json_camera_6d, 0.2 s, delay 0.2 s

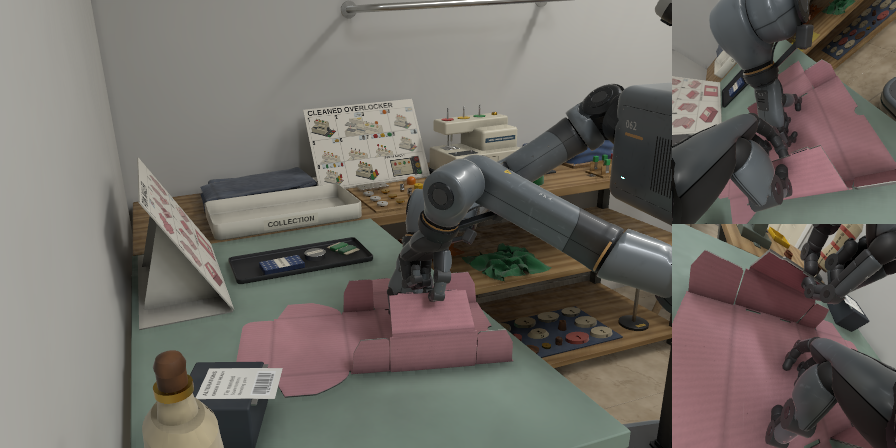R 155 190 1154, 10 90 43, -53 41 -74, 33, tips 17 13 110, 27 80 111, 6 44 75, -13 40 67. L 161 132 1016, 4 100 7, 37 5 -93, 0, tips 15 -35 106, 24 -52 110, 6 -44 65, -13 -41 58. Base. Camera 581, -5 -94 -33
{"right": {"position": [0.155, 0.190, 1.154], "rotation": [0.841, 0.155, -0.518, -0.532, 0.413, -0.739], "gripper": 0.033, "thumb": [0.017, 0.013, 0.110], "index": [0.027, 0.080, 0.111], "middle": [0.006, 0.044, 0.075], "ring": [-0.013, 0.040, 0.067]}, "left": {"position": [0.161, 0.132, 1.016], "rotation": [0.929, -0.066, 0.365, 0.368, 0.053, -0.928], "gripper": 0.000, "thumb": [0.015, -0.035, 0.106], "index": [0.024, -0.052, 0.110], "middle": [0.006, -0.044, 0.065], "ring": [-0.013, -0.041, 0.058]}, "base": [0.000, 0.000, 0.000]}

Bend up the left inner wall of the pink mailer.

{"right": {"position": [0.156, 0.198, 1.157], "rotation": [0.841, 0.156, -0.518, -0.529, 0.433, -0.730], "gripper": 0.023, "thumb": [0.017, 0.022, 0.108], "index": [0.026, 0.072, 0.110], "middle": [0.006, 0.044, 0.075], "ring": [-0.013, 0.040, 0.067]}, "left": {"position": [0.159, 0.124, 1.003], "rotation": [0.929, -0.073, 0.362, 0.366, 0.064, -0.928], "gripper": 0.000, "thumb": [0.016, -0.037, 0.105], "index": [0.024, -0.048, 0.108], "middle": [0.006, -0.045, 0.064], "ring": [-0.013, -0.043, 0.057]}, "base": [0.000, 0.000, 0.000]}
